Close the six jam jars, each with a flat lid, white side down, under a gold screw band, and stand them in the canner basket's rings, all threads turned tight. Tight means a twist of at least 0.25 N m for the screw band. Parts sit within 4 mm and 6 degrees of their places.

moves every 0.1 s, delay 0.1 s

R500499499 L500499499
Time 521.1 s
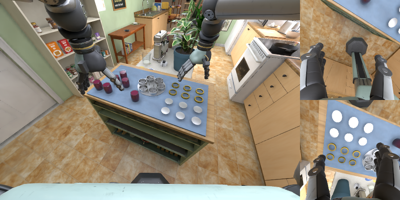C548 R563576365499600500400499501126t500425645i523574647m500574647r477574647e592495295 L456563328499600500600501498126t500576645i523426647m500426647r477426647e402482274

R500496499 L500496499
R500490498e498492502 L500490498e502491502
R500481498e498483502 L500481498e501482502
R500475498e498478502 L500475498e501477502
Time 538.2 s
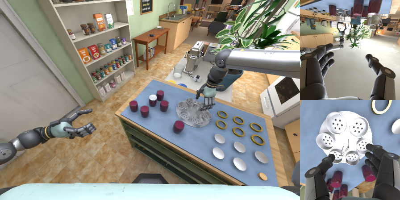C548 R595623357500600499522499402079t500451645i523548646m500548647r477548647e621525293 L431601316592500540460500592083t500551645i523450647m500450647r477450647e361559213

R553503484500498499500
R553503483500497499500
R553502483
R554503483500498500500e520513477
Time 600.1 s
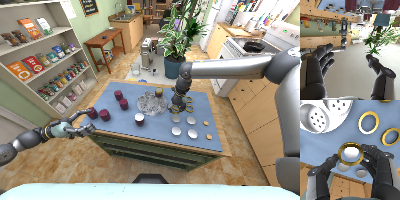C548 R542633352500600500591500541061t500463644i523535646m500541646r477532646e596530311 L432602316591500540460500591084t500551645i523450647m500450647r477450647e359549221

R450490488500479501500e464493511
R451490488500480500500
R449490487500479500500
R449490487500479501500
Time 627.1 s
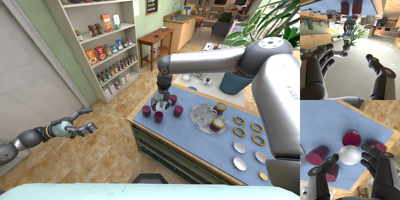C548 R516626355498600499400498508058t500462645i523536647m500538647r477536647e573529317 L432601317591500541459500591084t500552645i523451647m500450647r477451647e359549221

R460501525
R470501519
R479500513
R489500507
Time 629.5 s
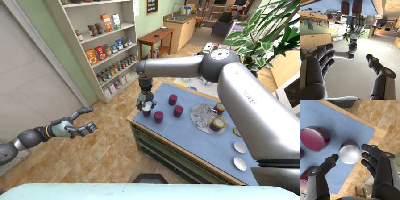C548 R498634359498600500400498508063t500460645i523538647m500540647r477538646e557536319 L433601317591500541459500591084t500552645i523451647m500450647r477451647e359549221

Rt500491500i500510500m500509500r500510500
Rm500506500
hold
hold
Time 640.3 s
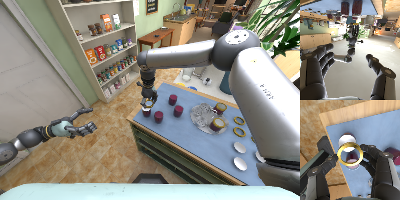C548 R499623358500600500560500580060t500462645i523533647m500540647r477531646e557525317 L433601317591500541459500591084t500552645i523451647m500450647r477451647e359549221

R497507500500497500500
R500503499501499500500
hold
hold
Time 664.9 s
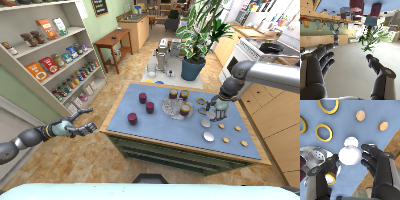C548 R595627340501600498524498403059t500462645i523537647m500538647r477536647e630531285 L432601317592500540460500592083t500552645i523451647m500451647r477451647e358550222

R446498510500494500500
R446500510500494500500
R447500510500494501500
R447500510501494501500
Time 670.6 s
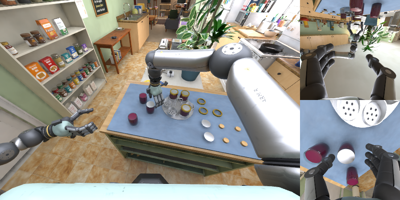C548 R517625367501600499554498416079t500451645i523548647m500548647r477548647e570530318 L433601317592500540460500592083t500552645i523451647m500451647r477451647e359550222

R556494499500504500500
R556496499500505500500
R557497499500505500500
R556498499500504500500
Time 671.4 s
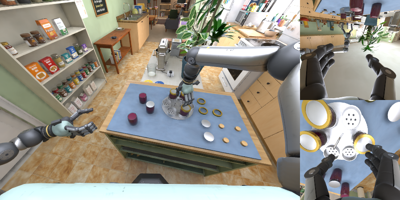C548 R565623367500600499543499410079t500451645i523548647m500548647r477548647e604528307 L432601317592500540460500592083t500552645i523451647m500451647r477451647e358550222

R555505499501504500500e524501486
R556509499501504500500
R554512499500504500500
R551518499500504500500
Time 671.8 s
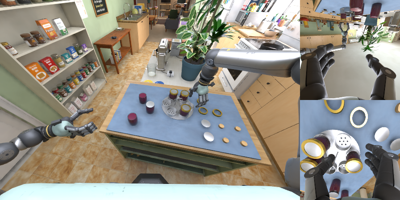C548 R588626367500600499537500407079t500451645i523548647m500548647r477548647e614530301 L432601317592500540460500592083t500552645i523451647m500451647r477451647e358550222

R544522499501504500500
R534527498500504500500
R524528499500503500500e504523501
R514526499501502499500
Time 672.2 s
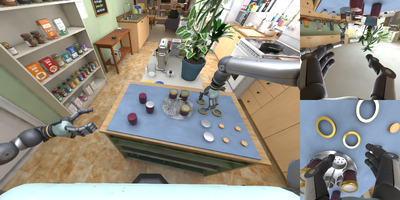C548 R605637366499600499532499405079t500451645i523548647m500548647r477548647e618537299 L432601317592500540460500592083t500552645i523451647m500451647r477451647e358550222

R507521499501502499500
R502512499
R500506498
hold
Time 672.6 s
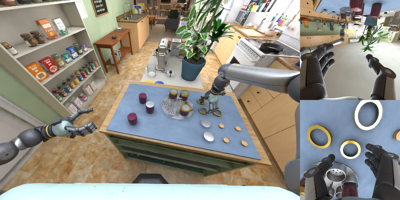C548 R608645366500600500530500404079t500451645i523548647m500548647r477548647e618541299 L432601317592500540460500592083t500552645i523451647m500451647r477451647e358550222

R500500499
hold
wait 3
R499499499
hold
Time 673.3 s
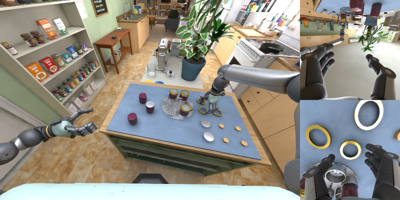C548 R608645367500600500530500404079t500451645i523548647m500548647r477548647e618541299 L432601317592500540460500592083t500552645i523451647m500451647r477451647e358550222

hold
hold
R500504498
R500509498t500502500i500499500m500499500r500499500
R501515498t500505500i500495500m500495500r500495500
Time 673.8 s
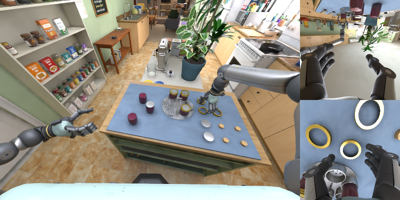C548 R608646366500600500530500404079t500451645i523548647m500548647r477548647e618542300 L432601317592500540460500592083t500552645i523451647m500451647r477451647e358550222

R501518499t500509500i500492500m500492500r500492500
R501515499t500511500i500489500m500489500r500489500
R500509499t500509500i500489500m500489500r500488500
R500504499t500509500i500490500m500490500r500490500
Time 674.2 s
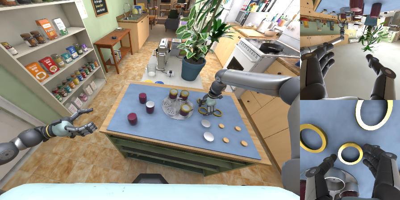C548 R608653366500600500530500404064t500459645i523539647m500540647r477539647e617546301 L432601317592500540460500592083t500552645i523451647m500451647r477451647e358550222

R501502498t500508499i500498499m500495499r500498499
Rt500519497i500495499m500490499r500496499
Rt500528493i500491498m500485498r500492498
Rt500526494i500490498m500484498r500490498
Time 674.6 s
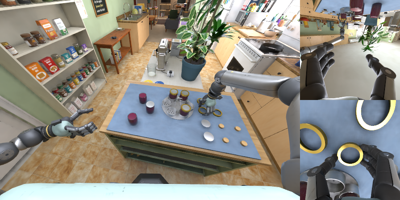C548 R608653367500600500530500404061t500462645i523535646m500541647r477534646e617546301 L432601317592500540460500592083t500552645i523451647m500451647r477451647e358550222

Rt500528492i500485497m500478496r500486497
R501499498t500527493
R501493498500497501500r500487498
R500484498500492501500r500488498e503496497
R497469499500485500500e503487497
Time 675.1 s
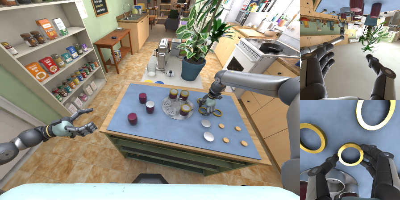C548 R608650366499600500535500406060t500462645i523534646m500540647r477532646e618545300 L432601317592500540460500592083t500552645i523451647m500451647r477451647e358550222

R492458499500479500500e501478497
R485455499500477500500
R477459499500477500500
R468467500500477500500
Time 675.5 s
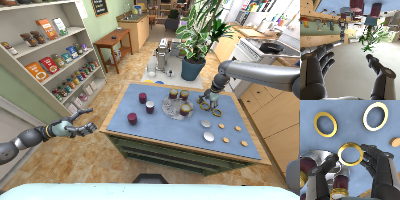C548 R603634366500600501560501420060t500462645i523534646m500540647r477532646e618535298 L432601317592500540460500592083t500552645i523451647m500451647r477451647e358550222

R461475499499477500500
R455483499499476500500
R450489499500475500500
R446493499500474501500
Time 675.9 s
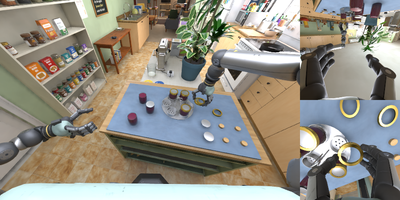C548 R585625366500600500584500446060t500462645i523534646m500540647r477532646e611529302 L432601317592500540460500592083t500552645i523451647m500451647r477451647e358550222

R445493499500473501500
R444493499500472501500
R445494499500472500500
R446494499500473500500e462491515
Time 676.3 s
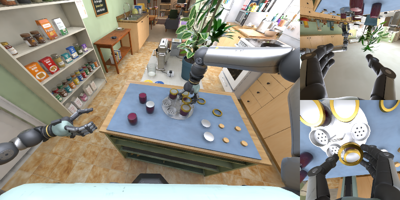C548 R561622367500600500599500484060t500462645i523534646m500540647r477532646e599526309 L432601317592500540460500592083t500552645i523451647m500451647r477451647e358550222

R444494499500473501500e459491514
R445495499500473501500
R446497498500473500500
R445498499500473500500
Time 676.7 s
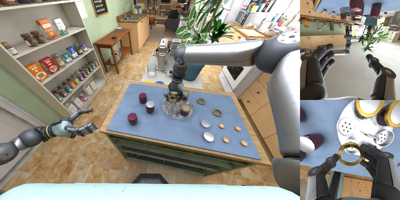C548 R537621367500600500597500525060t500462645i523534646m500540647r477532646e581523314 L432601317592500540460500592083t500552645i523451647m500451647r477451647e359550222

R445499499500473501500
R447502499500473501500
R451505498501475501500
R463508498501481500500
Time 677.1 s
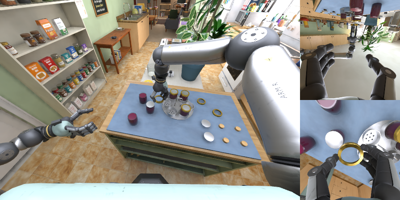C548 R514621367500600500579501561060t500462645i523534646m500540647r477532646e562523317 L433601317592500540460500592083t500552645i523451647m500451647r477451647e359550222

R478510499500487500500
R491509499500492501500
R498506499500496501500
R501502499
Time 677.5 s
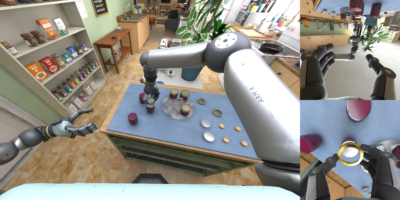C548 R505625367500600500567501574060t500462645i523534646m500540647r477532646e556525317 L433601317592500540460500592083t500552645i523451647m500451647r477451647e359550222

hold
R501499498501500500500
hold
R501499499
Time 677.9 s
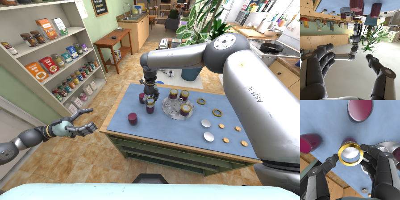C548 R505626367500600500566500575060t500462645i523534646m500540647r477532646e555525317 L433601317592500540460500592083t500552645i523451647m500451647r477451647e359550222

hold
R501503497
R501508496
R501514496
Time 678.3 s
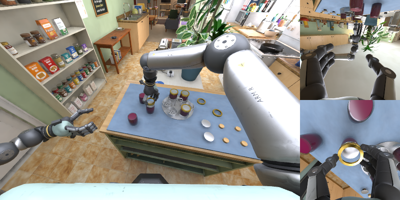C548 R504628366500600500566500575060t500462645i523534646m500540647r477532646e555526317 L433601317592500540460500592083t500552645i523451647m500451647r477451647e359550222

R502516498
R501513499
R501508499500501500500t500526494i500487498m500482498r500489498
R501504498500511500500t500522495i500489498m500484498r500491499
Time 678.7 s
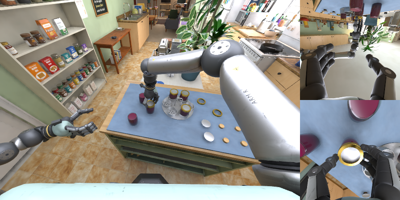C548 R504633366500600500567500574060t500462645i523534646m500540647r477532646e555530318 L433601317592500540460500592083t500552645i523451647m500451647r477451647e359550222

R501502498500523500500t500520496i500491499r500492499
R501502499500537500500t500518497r500493499
R500502499500548500500t500517497i500492499m500484498r500494499
R501502499500554500500t500516497m500485498
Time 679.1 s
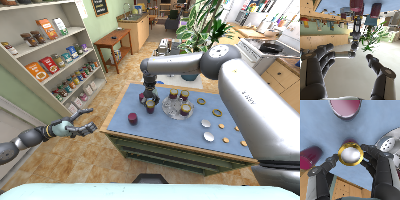C548 R504633367500600500594500533061t500462645i523534646m500541647r477533646e556534319 L433601317592500540460500592083t500552645i523451647m500451647r477451647e359550222

R501502499500555500500i500493499
R501502499500555500500t500515497e499511501
R501502499501555500500r500495499e498507501
R501502499501555500500e496502500
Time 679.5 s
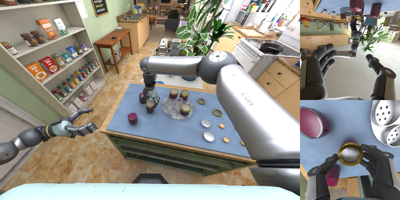C548 R504634367501600501584500446061t500462645i523534646m500540646r477533646e557539320 L433601317592500540460500592083t500552645i523451647m500451647r477451647e359550222

R501502499500555501500t500516497e496502500
R502502499500554500500e497503500
R502502499500554500500e497503500
R502502499501555500500e497503500
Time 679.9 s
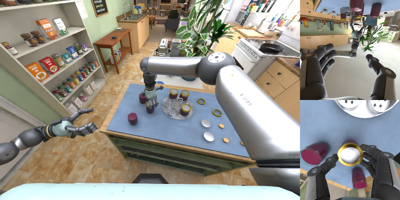C548 R504634367501600500529500404061t500462645i523534646m500540646r477533646e556538320 L433601317592500540460500592083t500552645i523451647m500451647r477451647e359550222

R502502499501555500500e498503500
R502502499501554500500e497502500
R502502499500555500500e498502500
R503502499500554500500e498502500
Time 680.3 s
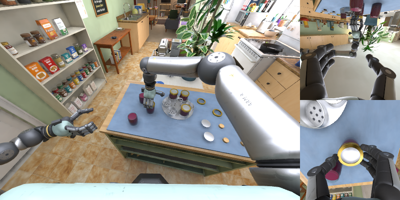C548 R505634367501600499452500412061t500461645i523534646m500540646r477533646e556538320 L433601317592500540460500592083t500552645i523451647m500451647r477451647e359550222

R503502498501555500500t500513498i500495500m500489499r500496500e498502500
R503502498501555500500t500504500i500498500m500496500r500499500e499502500
R503502498501555500500t500501500i500499500m500499500r500499500e498502500
R502502498501555500500t500501500i500499500m500499500e499504501
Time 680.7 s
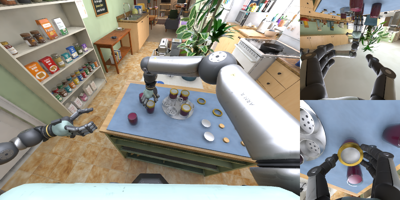C548 R505633367500600499403500474063t500460645i523534646m500541646r477533646e557537320 L433600317592500540460500592083t500552645i523451647m500451647r477451647e359550221

R502502497500555499500t500501500i500499500m500499500r500499500e499504501
R502503497500555500500m500499500r500500501e497504500
R502504497500554500500t500505500i500498500m500497500r500498500e499504500
R502502497501555500500t500509499i500496500m500495500r500496500e499501500
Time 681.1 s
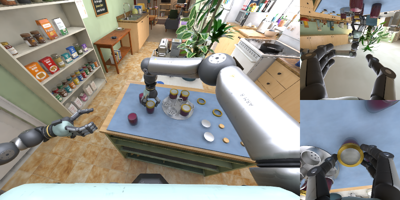C548 R505635366500600499414500551064t500460645i523534646m500542646r477534647e557539320 L433601317592500540460500592083t500552645i523451647m500451647r477451647e359550221

R502501497501555500500t500511499i500495500m500494500r500494499e497501500
R501502497500554500500t500510499e497502500
R501503498500552500500t500511499i500494499m500492500r500493499
R501503498500542500500t500519496i500489498m500487499r500489498
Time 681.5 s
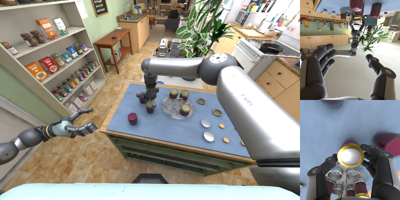C548 R505635366500600500476500597063t500461645i523534647m500541646r477534647e558540320 L433601317592500540460500592083t500552645i523451647m500451647r477451647e359550222

R501504498500528500500t500527493i500485497m500484498r500485497
R501504498500514500500m500484498
Rt500528493i500485497m500483498r500484497
hold
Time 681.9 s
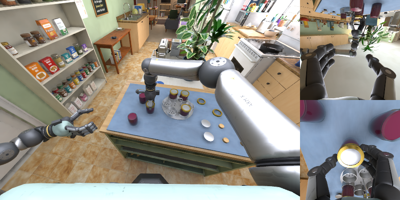C548 R505636367499600500503500600061t500462644i523533646m500541646r477533646e558542320 L433601317592500540460500592083t500552645i523451647m500451647r477451647e359550222

hold
R502497498499487500500
R502491498499474500500e496488499
R501482498500462500500e496477497
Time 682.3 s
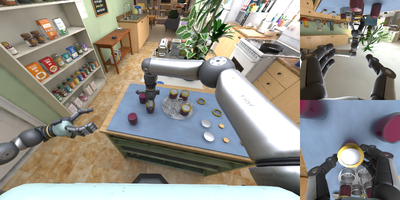C548 R505634366500600499478501597061t500462645i523533646m500541646r477532646e558541320 L433602317592500540460500592083t500552645i523451647m500451647r477451647e359550222

R500474497500455500500
R501473494500452500500
R501472492500452500500
R501474492500451500500
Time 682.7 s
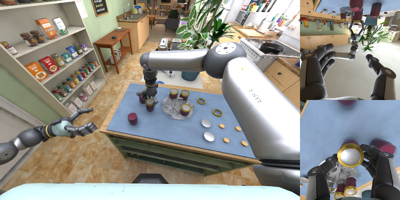C548 R505624364500600500425501566061t500462645i523533646m500541646r477532647e559528318 L433601317592500540460500592083t500552645i523451647m500451647r477451647e359550221

R500475492499452501500e497473493
R501476491499452500500e496471491
R501476490500451500500e496472490 L502499499
R501476490500451500500e496475490 L507499501
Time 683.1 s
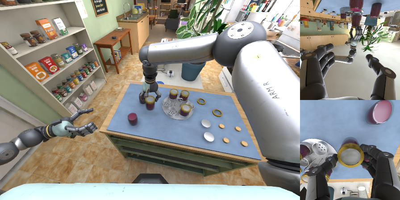C548 R505615361501600499400501500061t500462645i523533646m500541646r477532647e558517314 L433601317592500540460500592083t500552645i523451647m500451647r477451647e359550221

R500475490500451500500e496475489 L515499504
R501477490499452500500e495475488 L527499510
R501477490499452500500e494474486 L538499516
R501476491500452500500e494474485 L546498519
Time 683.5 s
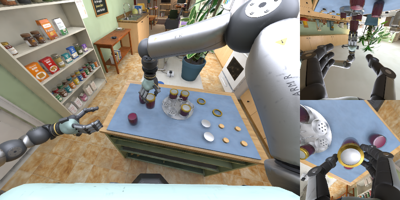C548 R504606357501600499425500433061t500462645i523533646m500541646r477532647e558505309 L443601321592500540460500592083t500552645i523451647m500451647r477451647e358551230

R500476490500451500500e494475484 L549499520
R500476490499452500500e494477483 L549498520
R501476490499452500500e497481485 L549498520
R501476490500452500500e499483487 L550498520
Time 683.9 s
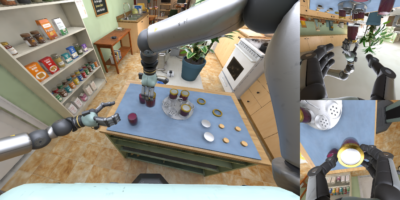C548 R504596353501600500489500401061t500462645i523533646m500541646r477532647e556495302 L464601330592500540460500592083t500552645i523451647m500451647r477451647e359555250

R501477490500453501500e498482485 L550499520
R501479491500457500500e498486487 L550499520
R501481492500463500500e499491491 L550499520501499500500
R501486494499475500500 L549498520
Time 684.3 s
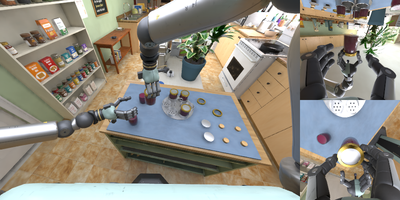C548 R504588350501600500550500413061t500462645i523533646m500541646r477532647e557488296 L485600339592500540460500592083t500552645i523451647m500451647r477451647e366559272

R501491496500485500500 L547499520t500496500i500501500m500501500r500501500
R501496497500493500500 L539498516t500493500i500505500m500505500r500504500
L529498511t500490500i500508500m500508500r500508500
L519499506t500489500i500511500m500511500r500510500
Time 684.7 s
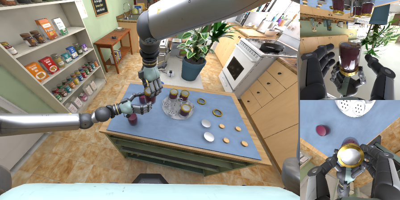C548 R504586349501600500562500422061t500462645i523533646m500541646r477532647e556487294 L502600346592500540460500592074t500546645i523454647m500454647r477454647e376563287

L510499503t500492500i500511500m500511500r500511500
L505499500t500494500i500505500m500505500r500505500
Lt500502500i500499500m500499500r500501500
Lt500490499i500504499m500504499r500504499
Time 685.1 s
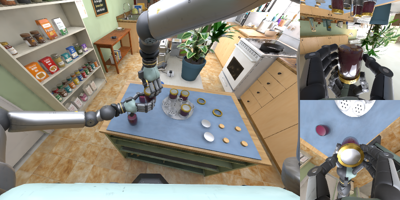C548 R504586349501600500562500421061t500462645i523533646m500541646r477532647e556487294 L505600347592500540460500592064t500542645i523460647m500460647r477461647e378564289

Lt500479496i500510498m500510498r500510498
Lt500471493i500515498m500515498r500514498
Lt500473493
Li500515498m500515498r500515498
Lt500475494r500514498
Lt500477495i500514498m500514498r500513498
Li500513498
R502498498 L502499498t500478495m500513498
Lt500479496r500512499
